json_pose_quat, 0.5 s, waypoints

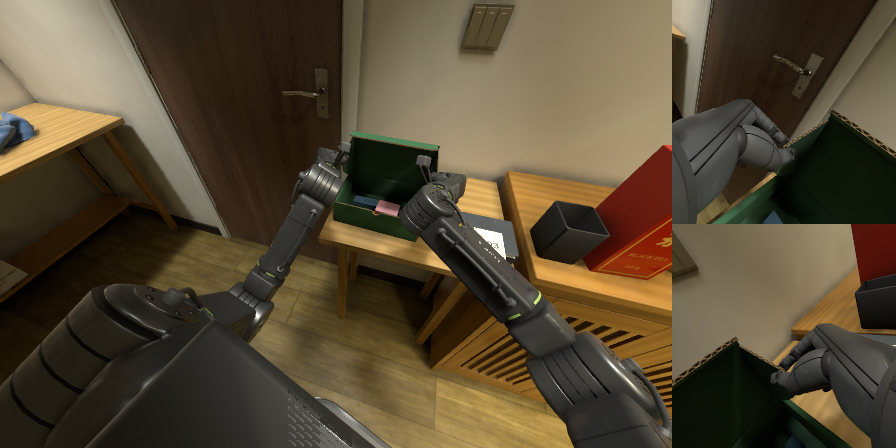R 648 101 164, 74 56 -38, 61 -79 4, 0, tips 13 34 104, 14 44 105, 6 37 57, -8 34 51, -17 33 46. L 599 328 162, 90 -19 -38, -22 -97 -4, 0, tips 14 -33 104, 14 -43 105, 6 -37 58, -8 -34 52, -17 -33 47. Base. Camera 121 45 508, 57 37 -73, 54 -84 0
{"right": {"position": [0.648, 0.101, 0.164], "rotation": [0.166, -0.783, -0.279, -0.530], "gripper": 0.000, "thumb": [0.013, 0.034, 0.104], "index": [0.014, 0.044, 0.105], "middle": [0.006, 0.037, 0.057], "ring": [-0.008, 0.034, 0.051], "little": [-0.017, 0.033, 0.046]}, "left": {"position": [0.599, 0.328, 0.162], "rotation": [0.048, 0.825, -0.104, 0.554], "gripper": 0.000, "thumb": [0.014, -0.033, 0.104], "index": [0.014, -0.043, 0.105], "middle": [0.006, -0.037, 0.058], "ring": [-0.008, -0.034, 0.052], "little": [-0.017, -0.033, 0.047]}, "base": [0.000, 0.000, 0.000]}

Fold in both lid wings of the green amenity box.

{"right": {"position": [0.644, 0.124, 0.164], "rotation": [0.178, -0.787, -0.267, -0.527], "thumb": [0.017, 0.065, 0.085], "index": [0.022, 0.010, 0.083], "middle": [0.006, 0.037, 0.054], "ring": [-0.008, 0.035, 0.048], "little": [-0.018, 0.034, 0.043]}, "left": {"position": [0.607, 0.306, 0.163], "rotation": [0.061, 0.826, -0.089, 0.553], "thumb": [0.016, -0.063, 0.087], "index": [0.022, -0.009, 0.083], "middle": [0.006, -0.037, 0.054], "ring": [-0.008, -0.034, 0.049], "little": [-0.018, -0.034, 0.044]}}
